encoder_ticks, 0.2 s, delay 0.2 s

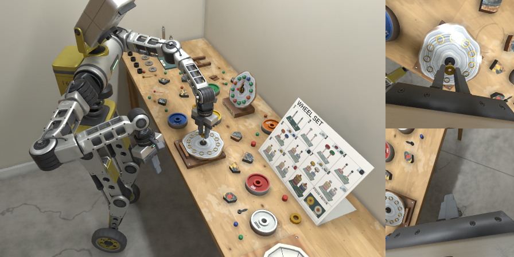R joints 115 94 -105 126 -100 90 60, 356 -413 202, 26 -14 -96, -48 -88 0, 0. L joints 92 -14 -108 46 -76 78 112, 500 -98 99, 0 0 -100, 80 -60 0, 23. Torso joints 466. Base. Camera 541 -1175 1088, -6 74 -66, 99 10 2
3358,3116,853,3481,907,3076,2730,0,3091,1889,823,2570,1182,2940,3317,23,466,0,0,2048

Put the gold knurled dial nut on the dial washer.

3358,3116,853,3481,907,3077,2730,1,3071,1886,814,2563,1173,2924,3314,0,466,0,0,2048
